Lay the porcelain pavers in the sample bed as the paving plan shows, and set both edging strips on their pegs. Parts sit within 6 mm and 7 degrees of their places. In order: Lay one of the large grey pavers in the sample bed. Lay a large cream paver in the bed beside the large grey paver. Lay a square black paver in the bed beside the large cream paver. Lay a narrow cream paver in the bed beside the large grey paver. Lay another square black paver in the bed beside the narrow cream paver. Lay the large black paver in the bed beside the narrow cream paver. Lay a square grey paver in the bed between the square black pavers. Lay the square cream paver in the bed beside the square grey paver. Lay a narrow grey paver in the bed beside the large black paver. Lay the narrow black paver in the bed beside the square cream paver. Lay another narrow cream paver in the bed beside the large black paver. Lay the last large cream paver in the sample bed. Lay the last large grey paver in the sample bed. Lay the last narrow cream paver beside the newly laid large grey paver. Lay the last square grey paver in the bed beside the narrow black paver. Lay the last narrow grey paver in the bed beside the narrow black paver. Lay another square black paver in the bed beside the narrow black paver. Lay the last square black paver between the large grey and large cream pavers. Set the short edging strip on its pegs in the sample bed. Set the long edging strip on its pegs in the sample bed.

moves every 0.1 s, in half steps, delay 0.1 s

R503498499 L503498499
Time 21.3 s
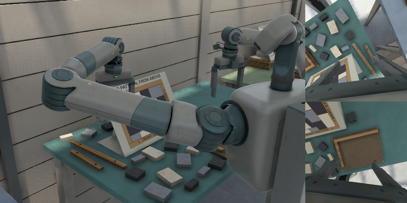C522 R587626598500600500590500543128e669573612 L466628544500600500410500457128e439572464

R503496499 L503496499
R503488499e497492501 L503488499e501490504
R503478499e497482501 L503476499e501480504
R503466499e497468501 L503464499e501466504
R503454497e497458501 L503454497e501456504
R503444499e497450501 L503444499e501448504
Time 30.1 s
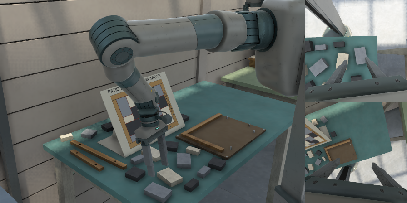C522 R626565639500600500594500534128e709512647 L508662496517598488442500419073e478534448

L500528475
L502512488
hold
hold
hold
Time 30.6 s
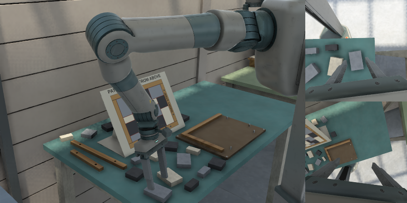C522 R626565640500600500594500534128e709512647 L508669489517598488442500419073e476534453

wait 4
L504496499
hold
hold
hold
L504520501500498500500
L503540503500496500500e477524545
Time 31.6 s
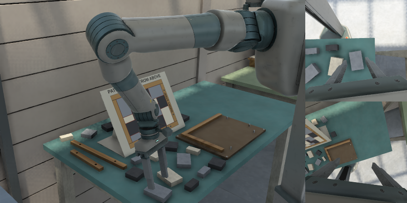C522 R626565640500600500594500534128e709512647 L508669490517598488442500419073e476534453

L503550503e469534557
L502546501e472530554
L504532499
L503522499
hold
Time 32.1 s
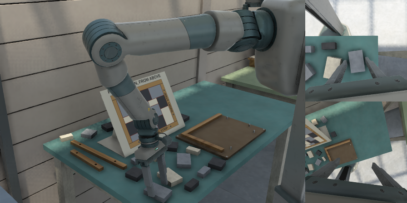C522 R626565640500600500594500534128e709511647 L508677490517598488443500418073e471539462

hold
hold
L503498499500500500460
L503498499500500500460
L503498499500500500460
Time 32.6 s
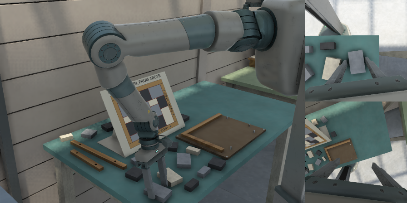C522 R626565640500600500594500534128e709511647 L509679490517598488443500418062e471540463

L503498499500500500490
L503498499500500500490
L503498499500500500490
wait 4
L503474499
L504448501
L510418514
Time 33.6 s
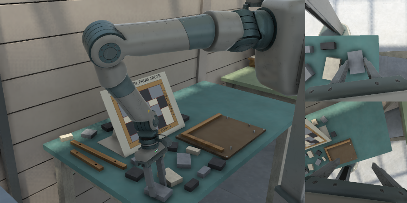C522 R626565640500600500594500534128e709511647 L508677490517598488443500418057e471540463

L521406532500502500500
L537420562500504500500
L548446588500506500500
L556474610
L559490619500504500500
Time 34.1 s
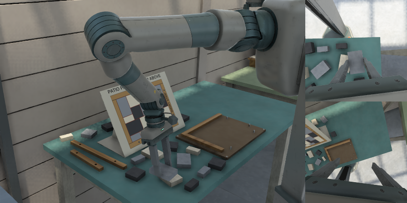C522 R626565639500600500594500534128e709511647 L514662501517598488441500419057e474534457

L560498622500504500500
L563502620502504501500
L565502619503506499500
L565502619
L563500619502504501500
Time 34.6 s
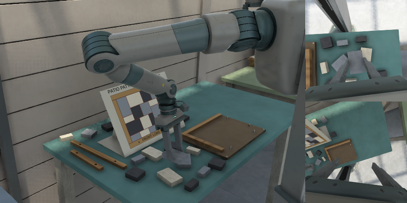C522 R626565640500600500594500534128e709511647 L527662527516598487439500421057e466550481

L563500619500504500500
L563500620500504500500
L561502620500506500500
L561502620e523546646
L563502619503504499500e531538642
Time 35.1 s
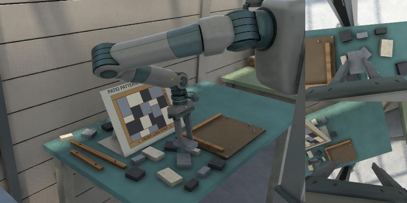C522 R626565640500600500594500534128e709511647 L539663552516598486436499423057e466564511

L563500620503504499500
L563500619502504501500
L561500618502506501500
L559502617
L557504610502504501500
